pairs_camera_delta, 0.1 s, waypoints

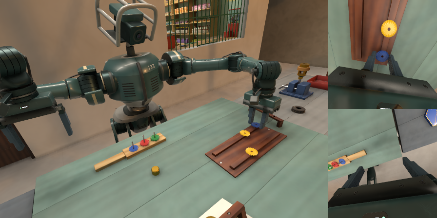R -331 80 448, 10 88 46, -90 28 -33, 110. L 366 55 632, 10 88 47, -52 -36 77, 35. Base. Camera 415, -10 -88 -47

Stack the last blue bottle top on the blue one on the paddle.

R: position x=+0 y=+1 z=+0 rotation rx=+0.4 ry=-0.1 rz=+0.0 | L: position x=-13 y=-29 z=-16 grip=-7 | base forward=+0 left=+0 turn_left=+0.0
